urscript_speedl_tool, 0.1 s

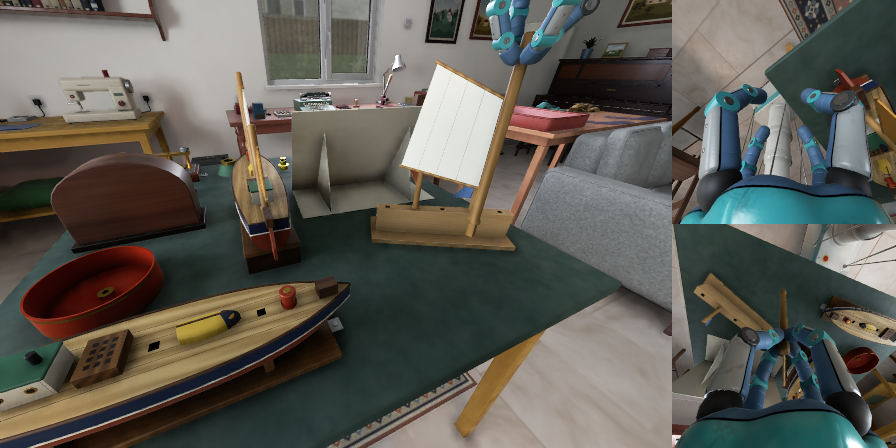R 184 -14 294, -1 100 -3, -100 -1 6, 4, tips 0 -9 122, 9 0 122, 0 9 122, -9 0 122. L -406 192 -28, 0 100 0, -54 0 84, 53, tips 0 33 123, 33 0 123, 0 -34 123, -33 0 123. Base. Head -28 32. Camera 338, 0 53 85, 100 0 0

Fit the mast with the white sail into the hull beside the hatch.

speedl(in_tool([0.131, 0.186, -0.007, -0.01, 0.01, -0.65]), a=5) # right
rq_move(255) # right
set_thumb([0.000, 0.000, 0.000]) # right
set_index([0.000, 0.000, 0.000]) # right
set_middle([0.000, 0.000, 0.000]) # right
set_ring([0.000, 0.000, 0.000]) # right
speedl(in_tool([0.000, 0.000, 0.000, 0.00, 0.00, 0.00]), a=5) # left
rq_move(147) # left
set_thumb([0.000, 0.000, 0.000]) # left
set_index([0.000, 0.000, 0.000]) # left
set_middle([0.000, 0.000, 0.000]) # left
set_ring([0.000, 0.000, 0.000]) # left
set_base([0.000, 0.000, 0.00])
set_head([0.00, 0.00])
